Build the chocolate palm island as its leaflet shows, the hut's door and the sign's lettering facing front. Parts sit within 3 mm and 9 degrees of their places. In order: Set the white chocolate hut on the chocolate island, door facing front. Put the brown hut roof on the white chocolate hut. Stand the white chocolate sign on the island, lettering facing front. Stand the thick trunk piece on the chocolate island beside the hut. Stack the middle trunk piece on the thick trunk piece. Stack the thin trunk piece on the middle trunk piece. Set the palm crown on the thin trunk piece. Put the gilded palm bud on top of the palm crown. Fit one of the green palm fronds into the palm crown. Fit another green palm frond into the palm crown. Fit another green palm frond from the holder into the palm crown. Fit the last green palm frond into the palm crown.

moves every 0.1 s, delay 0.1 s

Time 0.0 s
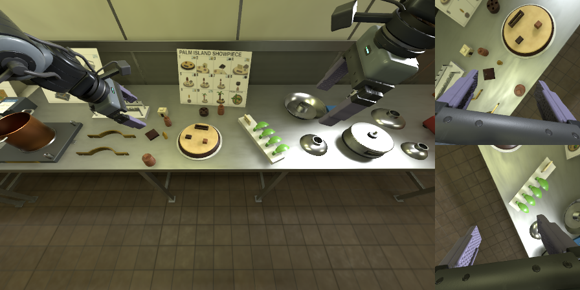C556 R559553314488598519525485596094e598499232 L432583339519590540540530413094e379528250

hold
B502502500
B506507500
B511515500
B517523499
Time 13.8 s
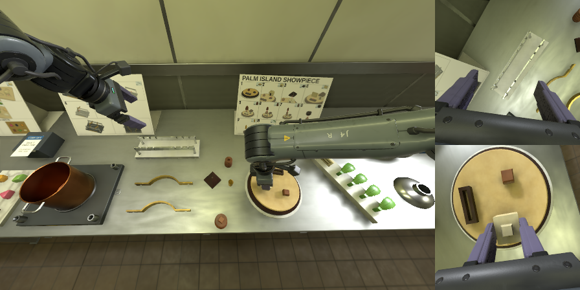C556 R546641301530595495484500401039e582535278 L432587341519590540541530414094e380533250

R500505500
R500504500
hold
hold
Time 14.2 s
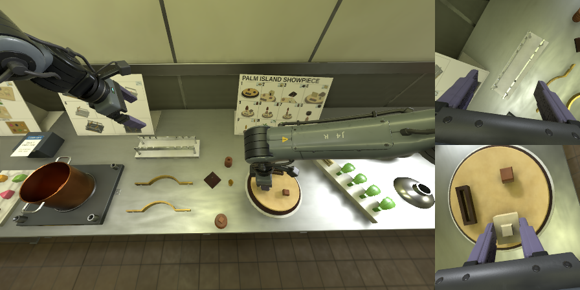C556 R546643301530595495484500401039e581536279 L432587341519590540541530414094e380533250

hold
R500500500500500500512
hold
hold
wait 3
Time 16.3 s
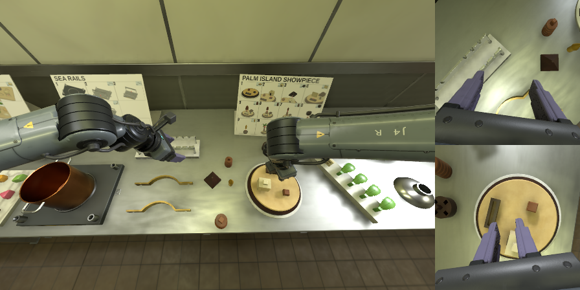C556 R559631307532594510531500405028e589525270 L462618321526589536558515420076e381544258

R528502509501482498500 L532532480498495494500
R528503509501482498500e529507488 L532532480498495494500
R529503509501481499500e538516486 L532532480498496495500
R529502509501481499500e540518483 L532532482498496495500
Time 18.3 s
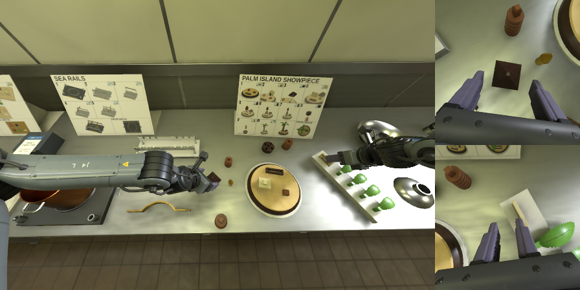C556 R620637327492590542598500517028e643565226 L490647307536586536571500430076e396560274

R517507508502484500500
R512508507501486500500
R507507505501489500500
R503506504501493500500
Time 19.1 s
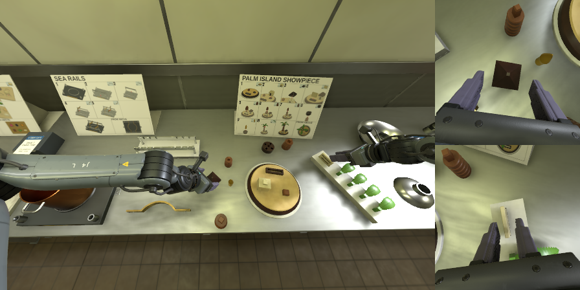C556 R627642331480589541590500544028e643566229 L490647307536586536571500430076e396560274

hold
L503508503
L506516505
L508520507
L509520508
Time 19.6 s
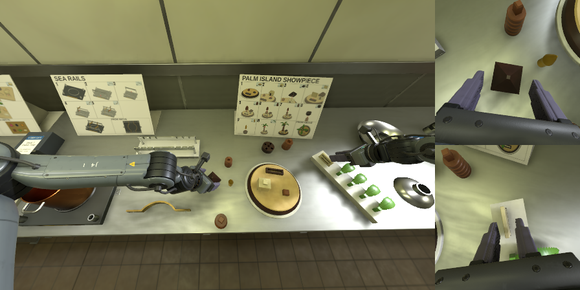C556 R627642331480589541590500544028e643566229 L492652309536586536571500430076e397562275

L507517507
L505512505
L502506503
R500500500
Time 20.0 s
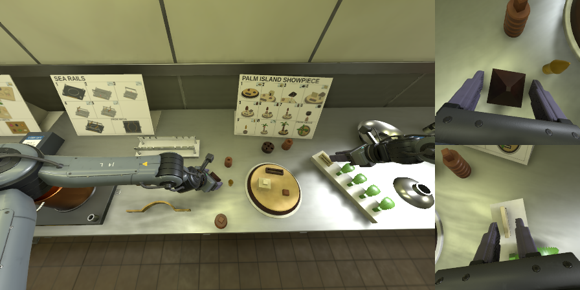C556 R627642331480589541590500544028e643566229 L494658312536586536571500430076e401567278

hold
L500500500500500500474
hold
hold
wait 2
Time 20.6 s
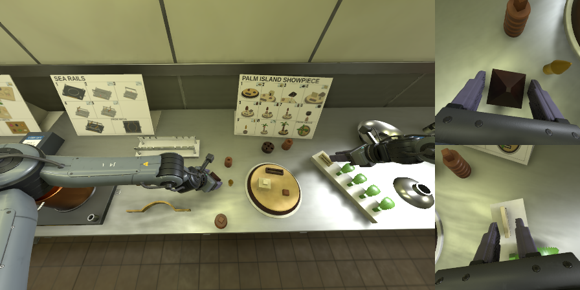C556 R627642331480589541590500544028e643566229 L494659312536586536571500430071e401567278

hold
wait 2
L500491500500498500500
L500481500500497500500
L503470500500494501500
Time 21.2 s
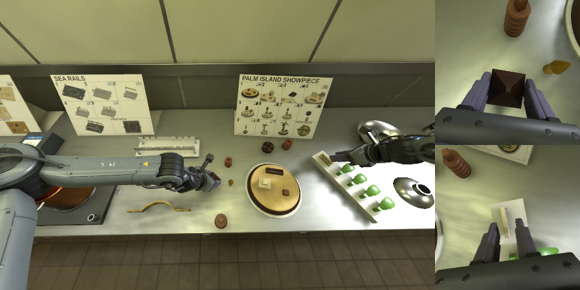C556 R627642331480589541590500544028e643566229 L494657312535586536572500430055e401567278

L509461499500491500500e515472503
L519459498500488500500e528467506
L529462496500486501500e542470509
L539471494500486501500
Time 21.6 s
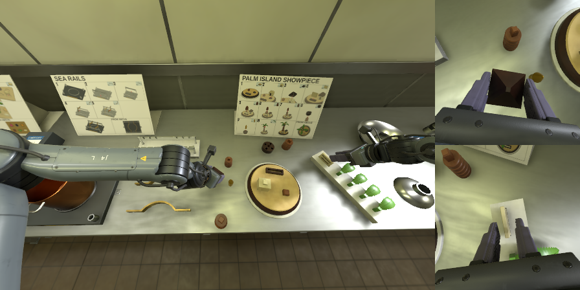C556 R627642331480589541590500544028e643566229 L498642311531586541580500440055e408556279

L546481492500486500500
L550489492500487500500
L551494491500488500500
L551497491500489500500e568489493
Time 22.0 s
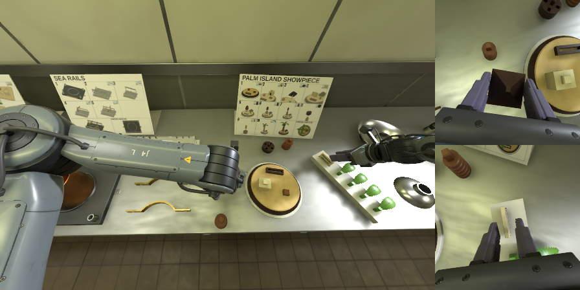C556 R627640329480589541590500544028e642565227 L518631308521586546591500458055e434547282

L550499491500489500500e568486486
L544502492501489500500e560496485
L537505493501490500500e548505486
L525508495500493500500
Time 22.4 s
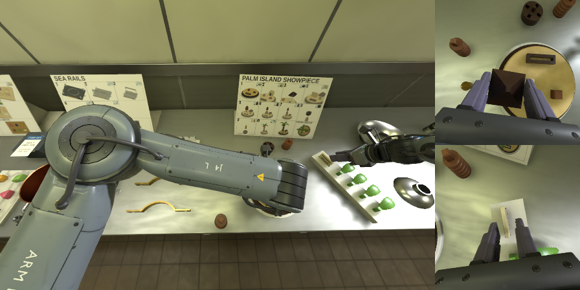C556 R627641331480589541590500544028e643566229 L539632305512586549597500475055e463546278

L514509498500495500500
L505506500
hold
hold
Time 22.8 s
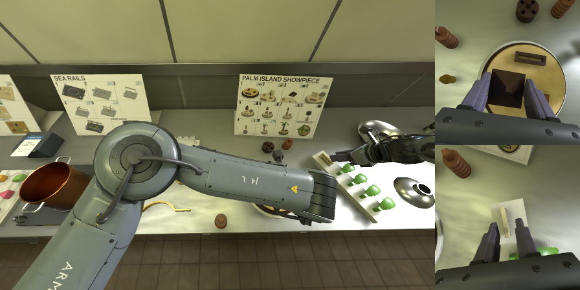C556 R627640329480589541590500544028e642565227 L546634302509586550598501482055e473548275

hold
hold
L500501499500499500500
L500503499500498499500
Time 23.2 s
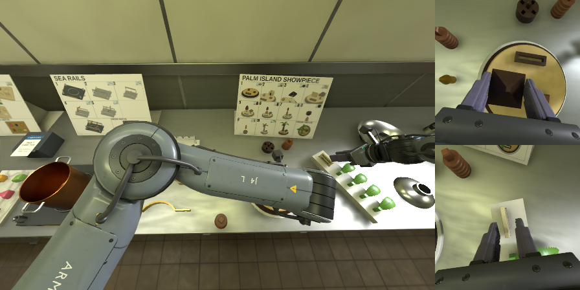C556 R627640329480589541590500544028e642565227 L546634303509586550598500482055e473548275

L500504499
L499505500
L500505500
L500505500
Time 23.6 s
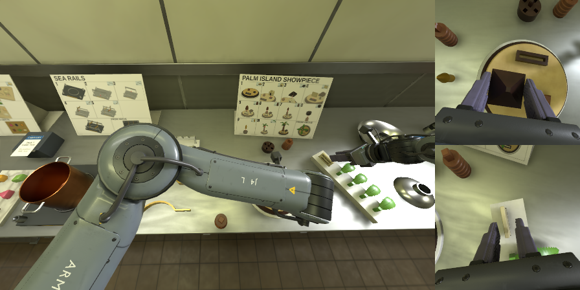C556 R627640329480589541590500544028e642565227 L546636302509586550599500484055e473549275

L500505500
L500505500
L500504500
hold
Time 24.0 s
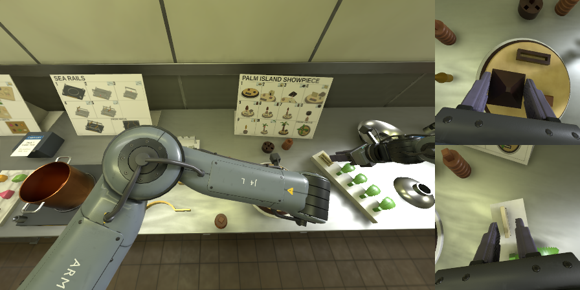C556 R627640329480589541590500544028e642565227 L546639302509586550599500484055e474550275

hold
hold
L500501500500500500512
hold
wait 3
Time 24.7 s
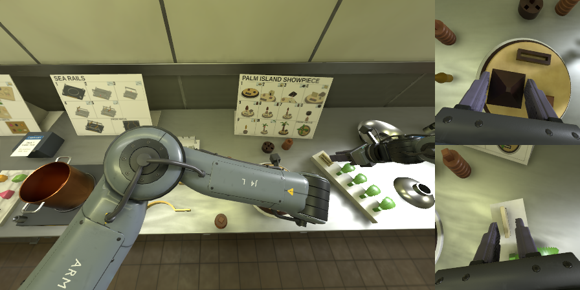C556 R627640329480589541590500544028e642565227 L546639302508586550599500484066e474550275

hold
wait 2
L500492497
L499484494500500500497
L497483492500504500500
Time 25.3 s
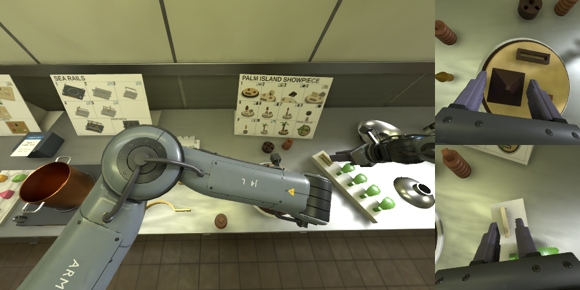C556 R627640329480589541590500544028e642565227 L546637301509586550599500484067e474550275

L494486492500510500500
L489489490500514500500
R500500500 L485492488499517501500
L482496487499518501500
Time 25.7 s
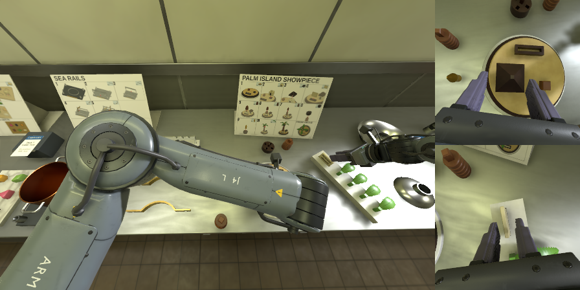C556 R627640329480589541590500544028e642565227 L542631297516586548595500468064e466545277

L479498487500518500500
L477500486500518500500
L476501486499518500500
L475502486499518500500
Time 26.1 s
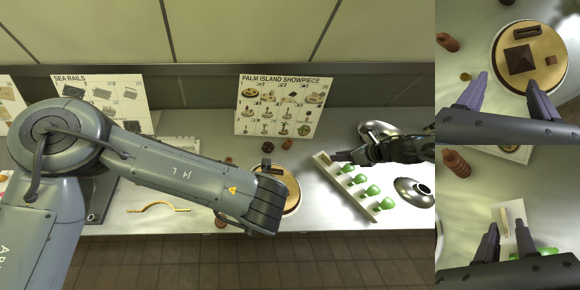C556 R627640329480589541590500544028e643565227 L533630291528586542582500443064e450543280

L474502485499518500500e457500501
L474503485499518500500
L475503485500519500500
L474504485500519501500
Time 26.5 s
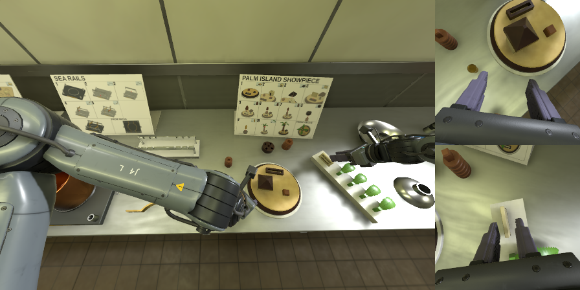C556 R627641331480589541590500544028e643566229 L522632286539587532564500423064e431545281

L474503486499518501500
L474503486499518500500
L474503485500518500500
L475504485500518500500
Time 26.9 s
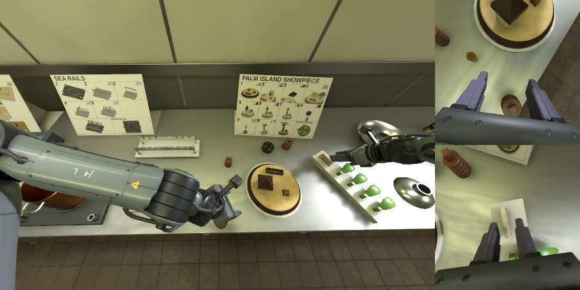C556 R627641331480589541590500544028e643566229 L510633279545587520540500408064e412548279

L476505486499518501500
L478506487499518501500e471505487
L481506487500518500500e475504487
L484507489500517500500
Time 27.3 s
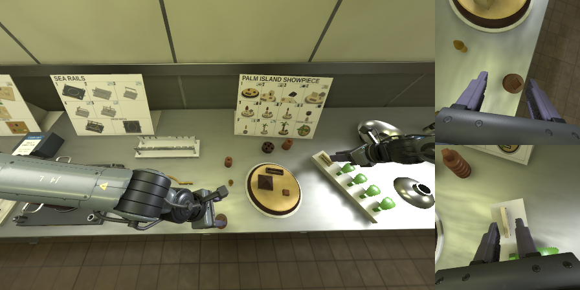C556 R627641331480589541590500544028e643566229 L500636273548587506513500401064e397552273

L489508491500514500500
L495508495500510500500
L499507497500507500500
hold
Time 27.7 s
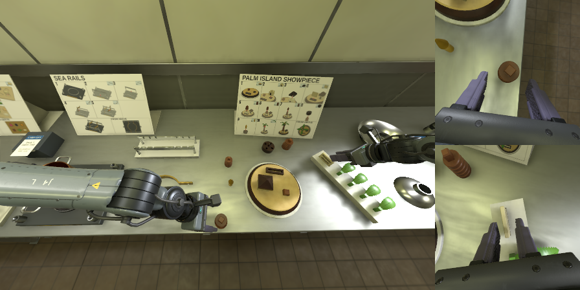C556 R627640329480589541590500544028e643565227 L496638269549587497494500400064e391553270

hold
hold
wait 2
R497505501
R494511503500499500500
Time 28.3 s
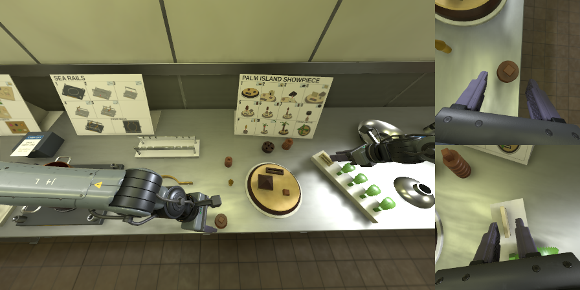C556 R627640329480589541590500544028e642565227 L496638268549587496492500400064e391554270

R494514504
R496513505
R497511505
R497509504
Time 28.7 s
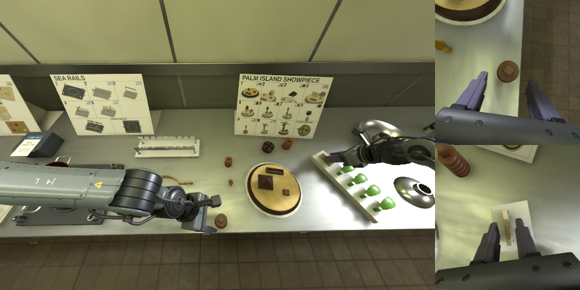C556 R625646331480589540590500545028e642565230 L496638268549587496492500400064e391554270

R499505502
hold
hold
R500500500500500500478
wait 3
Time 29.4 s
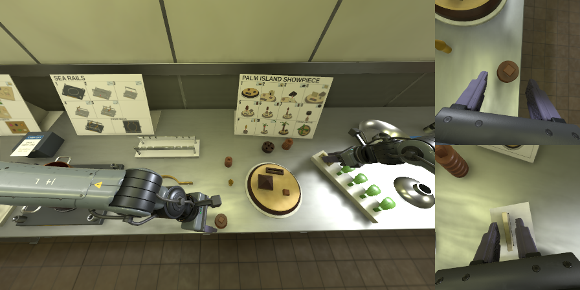C556 R625648332480589540590500545028e641565232 L496638268549587496492500400064e391554270

hold
hold
hold
hold
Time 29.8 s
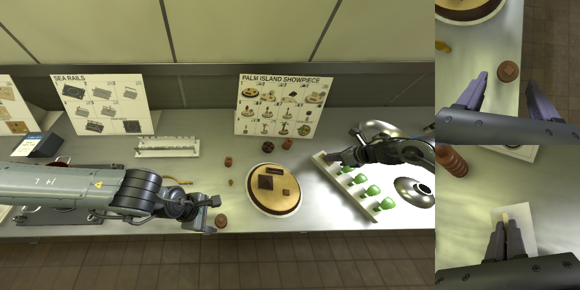C556 R625648332480589540590500545007e641565232 L496638268549587496492500400064e391554270

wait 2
R500494500
R500488500500501500500
R500486500500504500500
R498489499500507501500
R494489499500511501500
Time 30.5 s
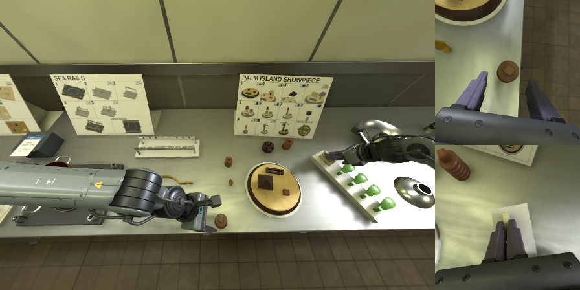C556 R625644332481589541591500542007e641565231 L496638268549587496492500400064e391554270

R491490499500515501500
R488491499501517501500
R485493497501518501500
R483493496500518501500
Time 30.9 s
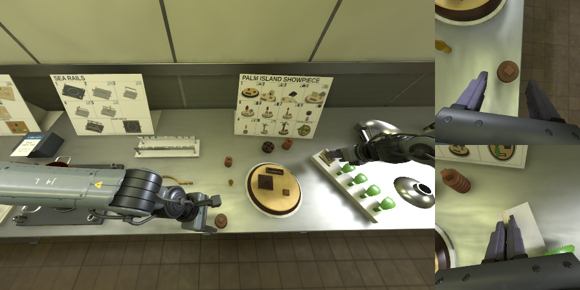C556 R621639332489589545597501522007e642565228 L496638268549587496492500400064e391554270

R482494496500518502500
R482495496501519502500
R481497496501519501500
R480497496501518501500
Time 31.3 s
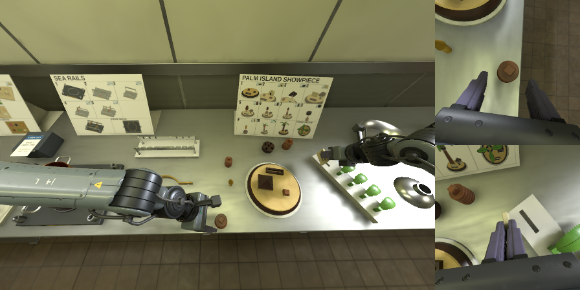C556 R613637330500588547600504494007e642564229 L496638268549587496492500400064e391554270

R479497496501518501500e492490519
R479497495501519501500e490488522
R479498495501519501500e488488524
R479499494500519501500
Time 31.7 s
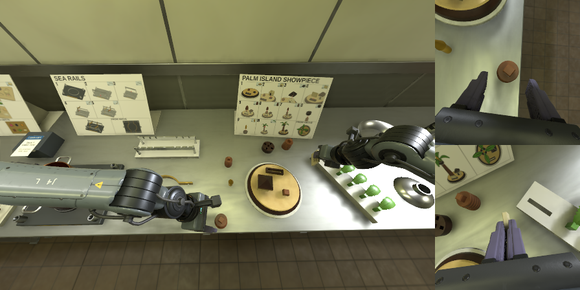C556 R604637329512587547594505467007e639562238 L496639269549587497493500400064e391555270

R479498494501519501500
R478497495501518501500
R478498494501518501500e474482532
R478498494501519500500e470475532
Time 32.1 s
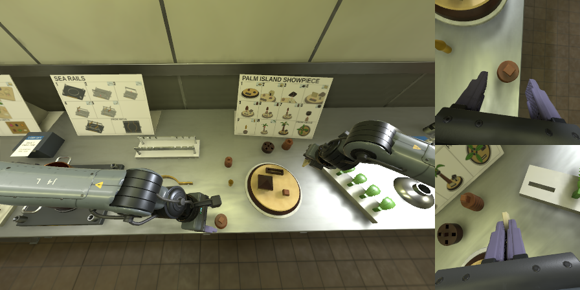C556 R595636326523587544581507442007e632557250 L496640269549587497493500400064e391555270

R479497494501519500500e465472531 L500500500
R479498494501519500500e462471529
R479498494501519500500e459471526
R479498494501519500500e457473523
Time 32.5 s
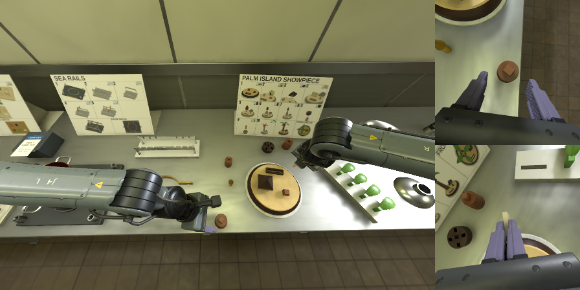C556 R585634322535586537562509422007e617544262 L496638268549587496492500400064e392554270

R479498493501519500500e456475519
R479498493501519500500e455478516
R479499494501519500500e455481514
R480500494501519500500e455483511
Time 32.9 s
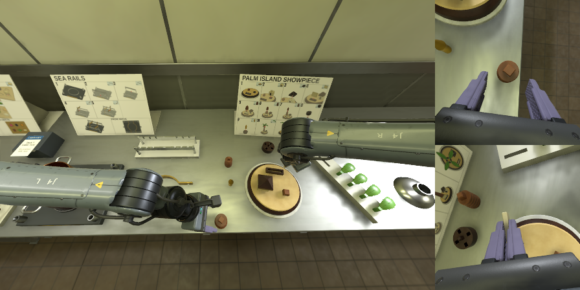C556 R576634321544585528537510408007e597535272 L496639269549587497493500400064e391555270

R481500494501519500500e457488509
R481502493501519500500e462494508
R483503494501518499500e465497507
R486504495501516499500e472502507
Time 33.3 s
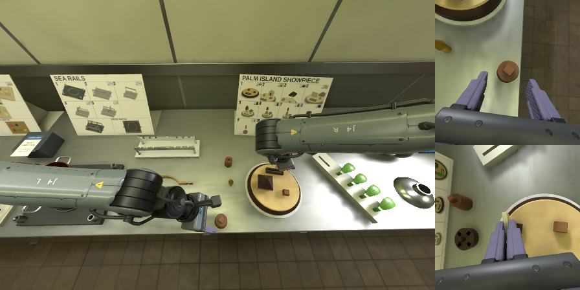C556 R567634318551585515509512401007e579529276 L496640269549587497493500400064e391555270

R489506496501514499500e482507507
R494506497500511500500e490508506
R497505498500507500500
R499503499
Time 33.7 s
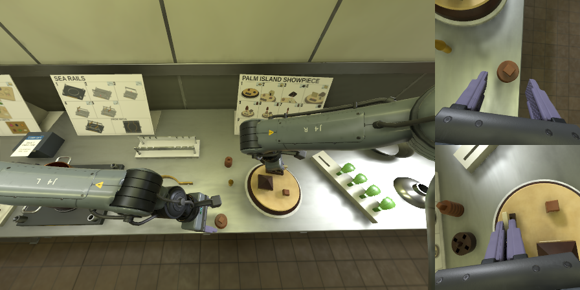C556 R562637316554584505488514402007e570531279 L496640269549587497493500400064e392555270

R500501500500501500500
hold
hold
hold
